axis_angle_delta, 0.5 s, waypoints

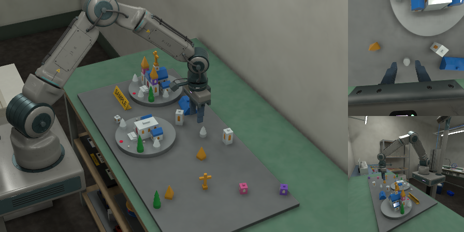R 618 -28 938, 0 0 -100, -1 100 0, 43. Base. Camera -89 -1307 2052, 35 71 -61, 90 -44 0

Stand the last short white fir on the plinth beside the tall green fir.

position: 3.0 -0.1 -3.3; rotation: 0.45 -0.73 0.51 0.9
base: 0.0 0.0 0.1
